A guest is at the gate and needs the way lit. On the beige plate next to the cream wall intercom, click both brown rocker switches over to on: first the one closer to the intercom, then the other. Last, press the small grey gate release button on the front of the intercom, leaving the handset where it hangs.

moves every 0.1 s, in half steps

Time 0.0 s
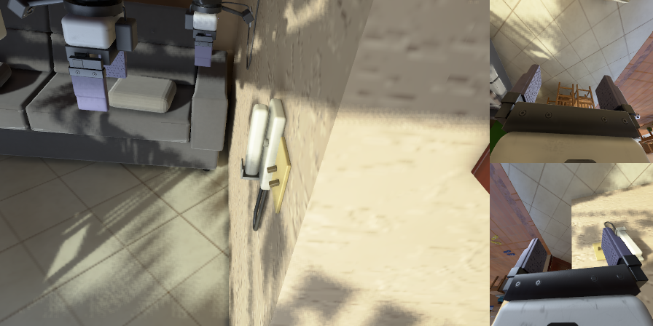C537 R458563371500600500496500600094e391530326 L486586471500600500504500400094e432556530

R500500500500500500460
R505506503506504497460
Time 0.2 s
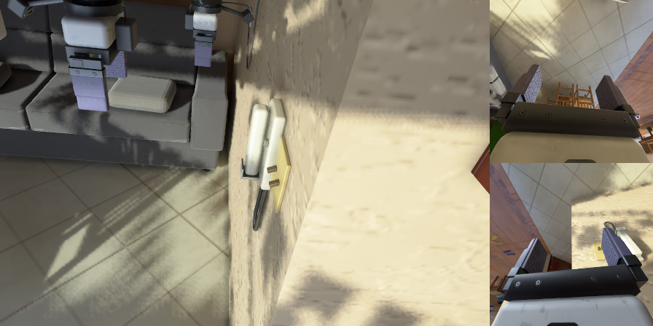C537 R458563371500600500496500600094e391530326 L486586471500600500504500400094e432556530

R512514510513510494460
R518522516521516491500
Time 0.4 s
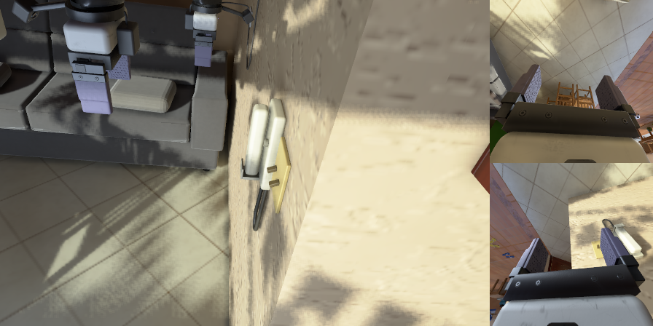C537 R460565372503600506501494600085e391531326 L486586471500600500504500400094e432556530

R523524521527522490460
R525528523529524490460
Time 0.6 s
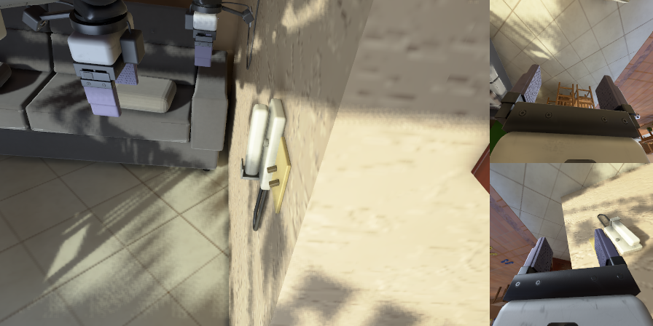C537 R462568375507599515508484598067e390533325 L486586471500600500504500400094e432556530

R525528523529524490460
R525528523529524492460
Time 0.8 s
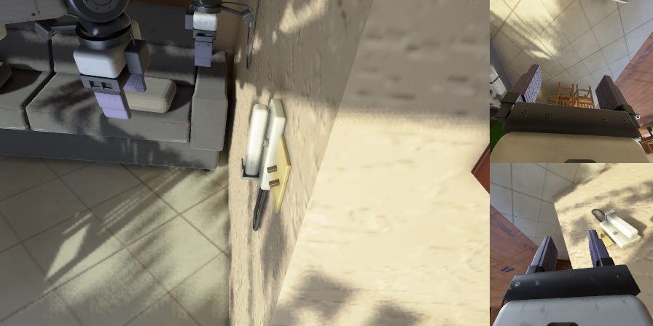C537 R465571377511596525516474595049e390536324 L486586471500600500504500400094e432556530

R525526523531526492460
R525528523531526494460
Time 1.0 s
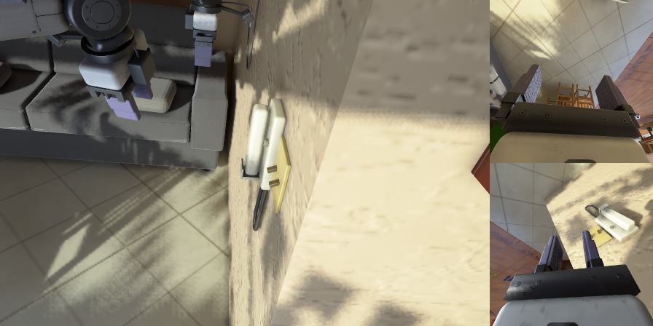C537 R467574380516593534524463590031e390538323 L486586471500600500504500400094e432556530

R523528521530526496464
R525528521530526498500
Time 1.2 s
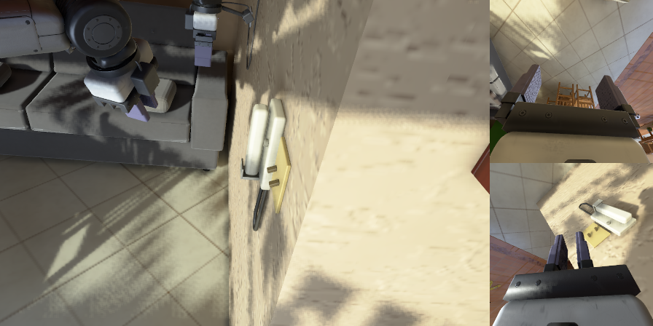C537 R470576382520589541532454583013e390541322 L486586471500600500504500400094e432556530

R525526521530526498500e499516496
R525526523530528498500
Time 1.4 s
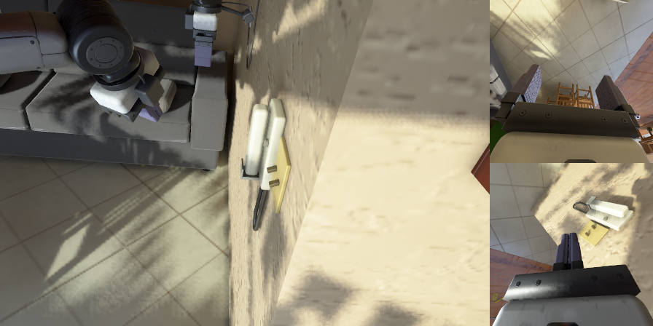C537 R472579384525584549539445574000e390543321 L486586471500600500504500400094e432556530

R525526521528528498500
R525528521528526500500
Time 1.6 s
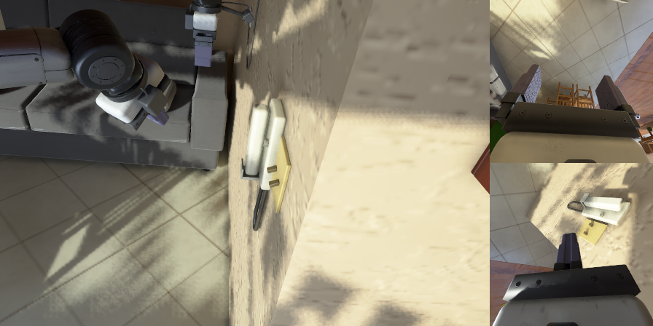C537 R475582386530579554546438564000e390545321 L486586471500600500504500400094e432556530

R525528521529526502500
R525526521531526502500
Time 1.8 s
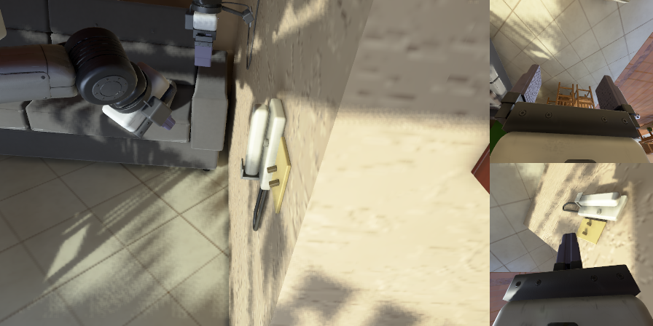C537 R477585389534573559552433553000e390547321 L486586471500600500504500400094e432556530

R525526521531528502500
R525528519529528504500
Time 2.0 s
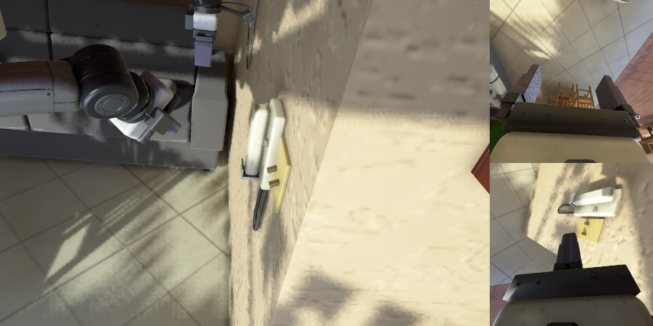C537 R480587391540567563558429540000e391549321 L486586471500600500504500400094e432556530

R525528519529526504500
R527526518529526504500
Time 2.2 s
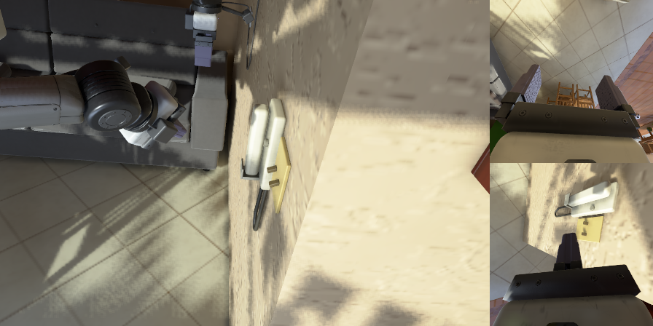C537 R482590393544561566562426527000e392551321 L486586471500600500504500400094e432556530

R527526518529526504500
R527526520529526504500
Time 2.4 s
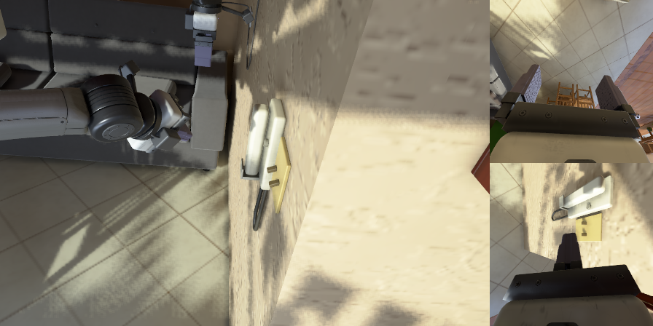C537 R485593395549556567565426514000e393553322 L486586471500600500504500400094e432556530

R527528518529526504500
R527528518529528506500
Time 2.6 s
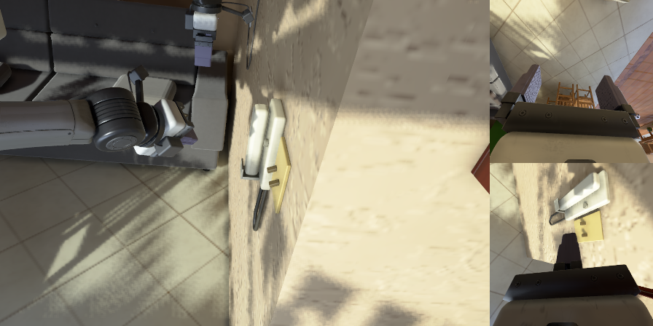C537 R488596397554550568568426500000e394556323 L486586471500600500504500400094e432556530

R527528518529528506500
R525528519529526506500
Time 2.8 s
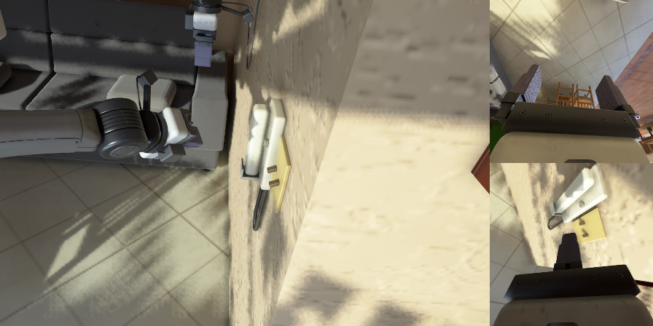C537 R491599399560544567569429485000e396557324 L486586471500600500504500400094e432556530

R525530517529526506500
R527528516529526504500
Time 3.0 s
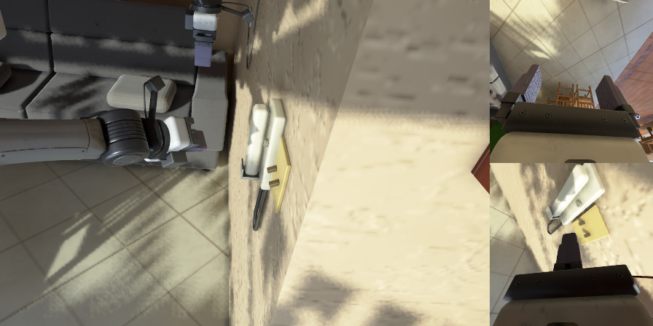C537 R493602401565539566569433472000e398559325 L486586471500600500504500400094e432556530

R529528516529526504500
R527528516529526504500
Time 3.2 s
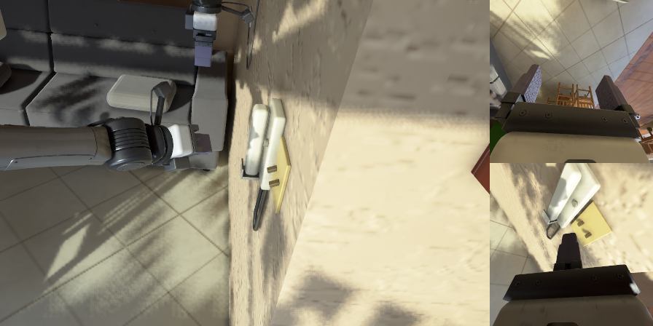C537 R496605402570533563567438459000e401561327 L486586471500600500504500400094e432556530

R527528516529526504500
R527530516529526504500e523532521
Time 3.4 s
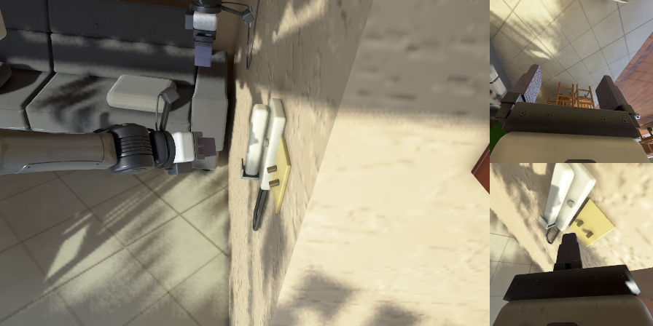C537 R499607404575528560563444447000e403563329 L486586471500600500504500400094e432556530

R527530516529528504500e523540523
R527530516529528504500e524542525
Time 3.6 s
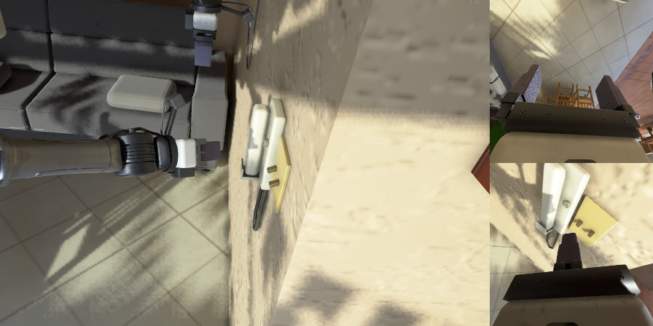C537 R501611406580524555558451435000e406567332 L486586471500600500504500400094e432555530

R527530516531526502500e524542527
R526528514530526500500e524538529
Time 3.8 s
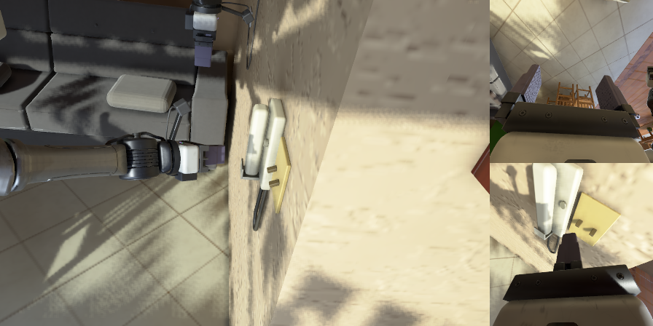C537 R504614408585519549553459426000e408571335 L486586471500600500504500400094e432556530

R526528514528528500500e523542531
R526528514528528500500e521546533
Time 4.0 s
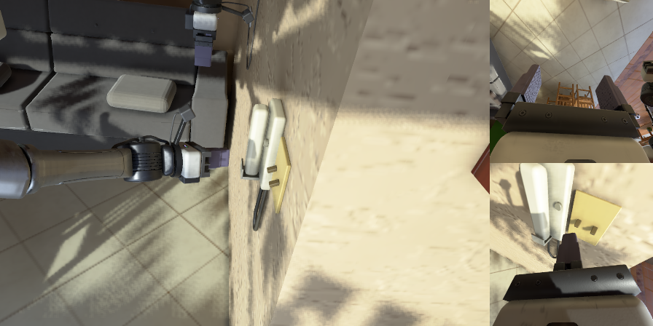C537 R507616409589515542545467417000e410576338 L486586471500600500504500400094e432556530

R526530514528528500500
R524530515528528498500
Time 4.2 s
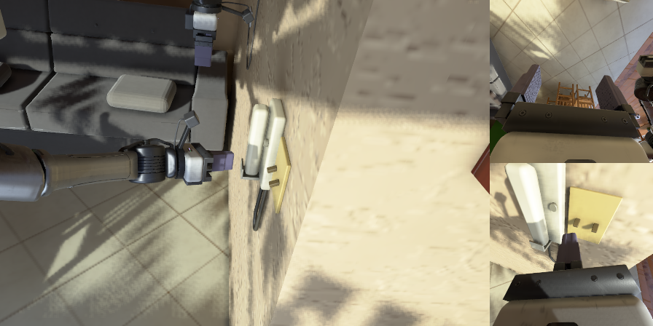C537 R509619411593511535536476410000e412580341 L486586471500600500504500400094e432556530

R524528515528528496500
R524528515527528494500
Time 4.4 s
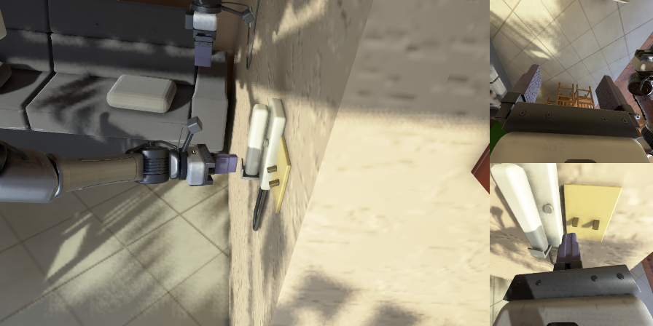C537 R512622412596507526527485405000e414585346 L486586471500600500504500400094e432556530

R524528513525530494500
R522526511523526495500
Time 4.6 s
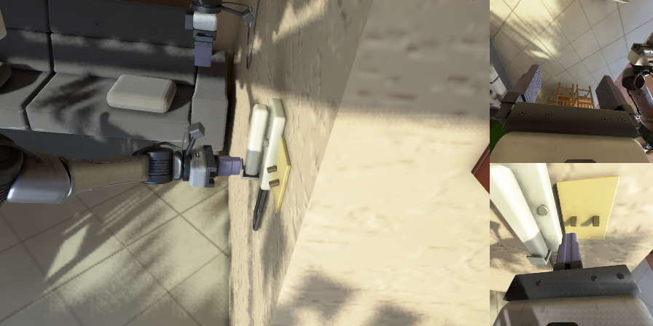C537 R514625414599503517517493402000e416591351 L486586471500600500504500400094e432556530

R518522510519522493500
R511514507511516494500
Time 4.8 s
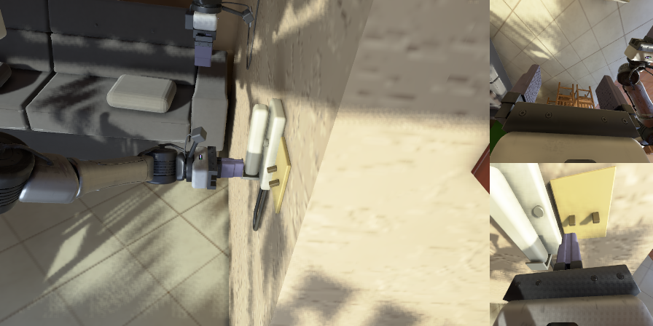C537 R516627415600500510510499400000e417595355 L486586471500600500504500400094e432556530

hold
hold
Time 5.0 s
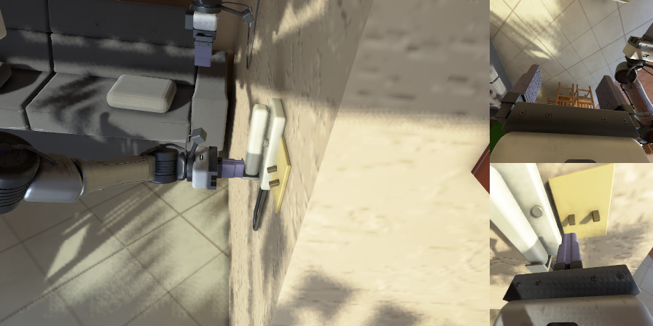C537 R516628415600500508508500400000e417596358 L486586471500600500504500400094e432556530

hold
R500500500
R506504499
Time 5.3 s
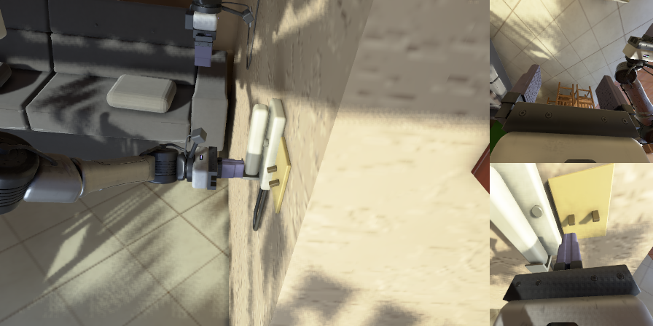C537 R516628415600500508508500400000e417596357 L486586471500600500504500400094e432556530

R526520500500502500500
R547534504500504500500
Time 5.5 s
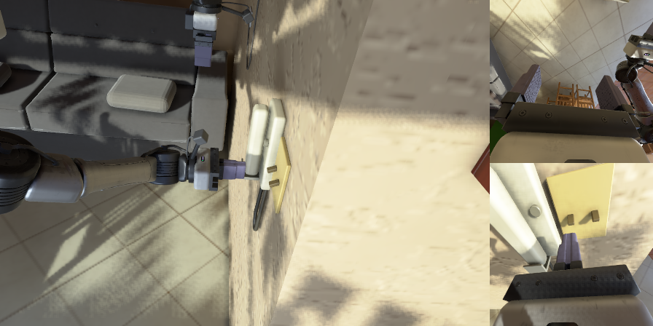C537 R518629415600500507507500400000e418597359 L486586471500600500504500400094e432556530

R559538506500506500500
R561530502
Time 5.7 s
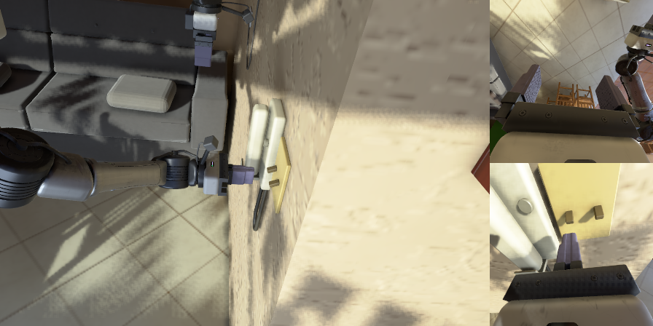C537 R524633416600499506506500400000e420599366 L486586471500600500504500400094e432556530

R553518501
R538506501500502502500
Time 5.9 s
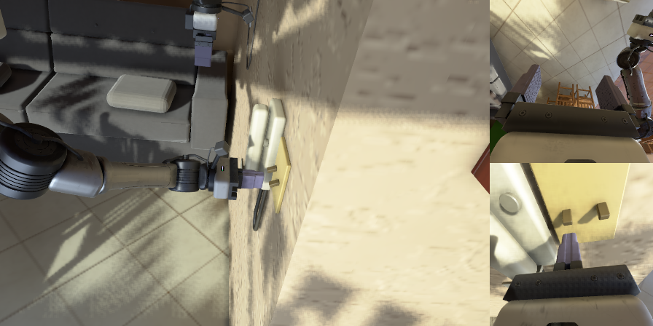C537 R530635416600499505505500400000e422601373 L486586471500600500504500400094e432556530

R522494501
R510486499e510486503
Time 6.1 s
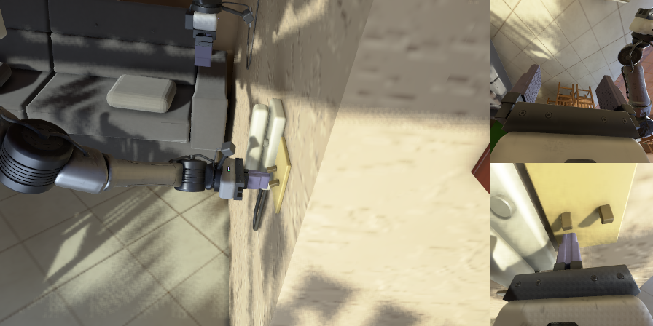C537 R533635416600500504504500400000e423600375 L486586471500600500504500400094e432556530

R502478498
R496474499
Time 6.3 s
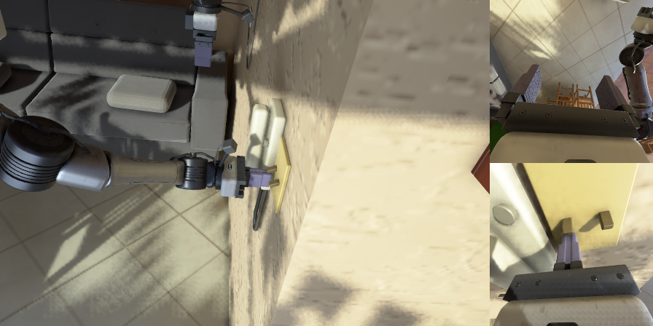C537 R533633416600500504504500400000e424599374 L486586471500600500504500400094e432556530

R494470501
R496466501
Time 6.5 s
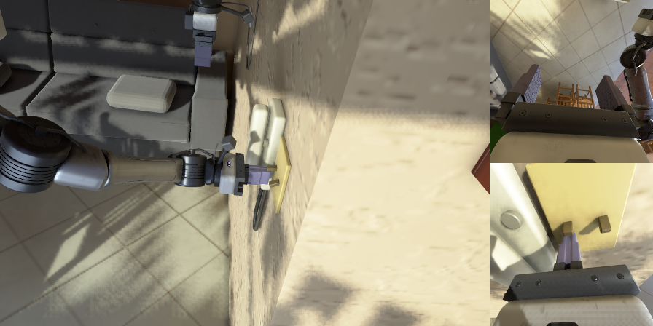C537 R532631416600501504504500400000e424597372 L486586471500600500504500400094e432556530

R500476500
hold
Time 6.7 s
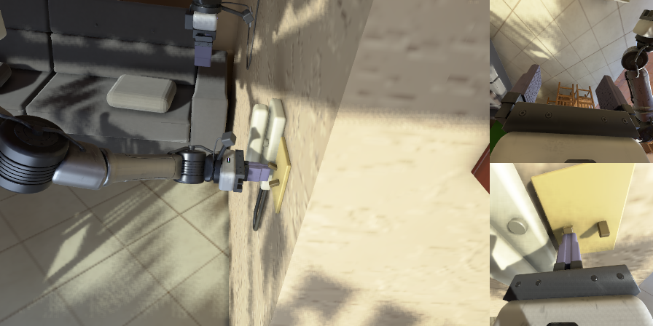C537 R531629416600502504504500400000e424596371 L486586471500600500504500400094e432556530

hold
R502492500
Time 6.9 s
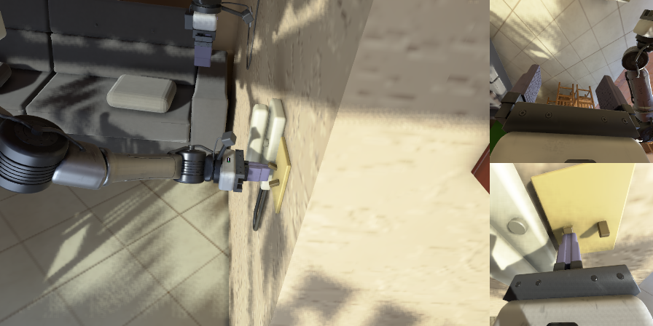C537 R531629416600502504504500400000e424596371 L485586471500600500504500400094e432556530

R503508494
R502526488
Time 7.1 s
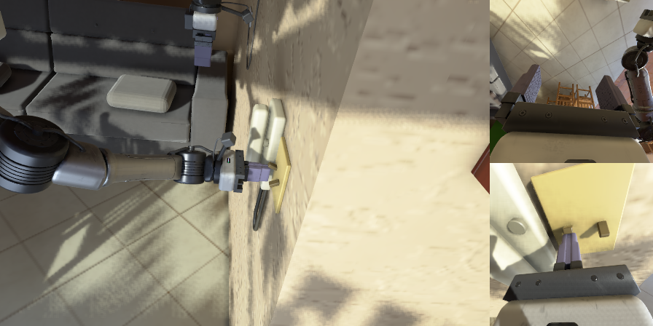C537 R532630415600500504504500400000e424597371 L486586471500600500504500400094e432556530

R504540471
R501542462
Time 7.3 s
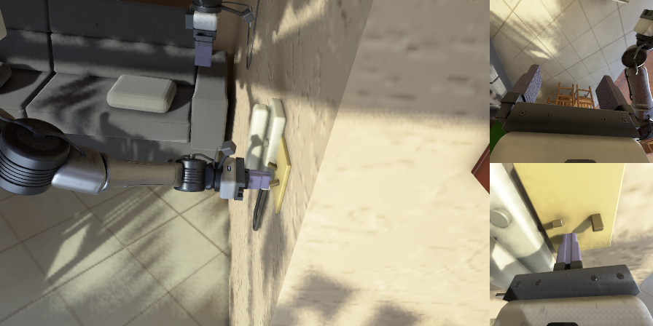C537 R532634412600500504504500400000e423599372 L486586471500600500504500400094e432556530

R503524451
R505508451
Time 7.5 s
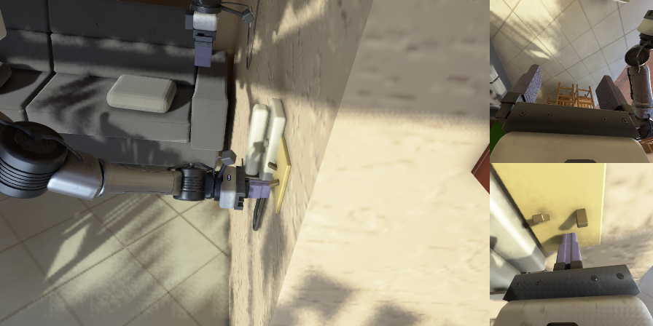C537 R533636407600500504504500400000e422600371 L486586471500600500504500400094e432556530

R503496465
R501486482
